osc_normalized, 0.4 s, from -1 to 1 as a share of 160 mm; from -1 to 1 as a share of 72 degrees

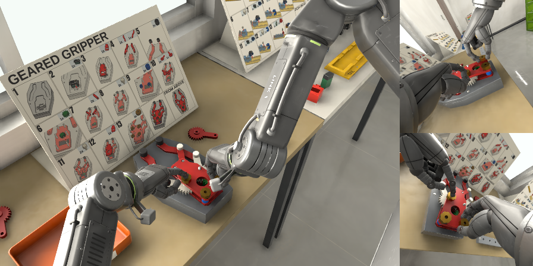R 434 -87 77, -1 0 -100, 90 -44 -1, 16, tips 14 25 104, 20 52 105, 5 54 105, -8 33 53, -17 33 48. L 495 3 65, -21 -26 -94, -20 95 -22, 0, tips 27 -65 79, 24 -93 102, 4 -33 53, -8 -32 49, -19 -32 46. Base. Camera 200 315 701, 40 -57 -72, -81 -59 1

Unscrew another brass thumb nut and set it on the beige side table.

[-0.003, -0.009, 0.003, -0.003, 0.005, 0.681, 1.00, -0.005, 0.014, -0.009, 0.000, -0.008, -0.001, 0.001, -0.011, -0.007, 0.001, -0.001, -0.016, -0.003, 0.000, -0.006, 0.000, -0.003, 0.000, 0.000, 0.000, 0.000, 1.00, 0.000, 0.000, 0.000, -0.001, 0.011, -0.001, 0.000, 0.000, 0.000, 0.000, 0.000, 0.000, 0.000, 0.000, 0.000, 0.000, 0.000, 0.000]
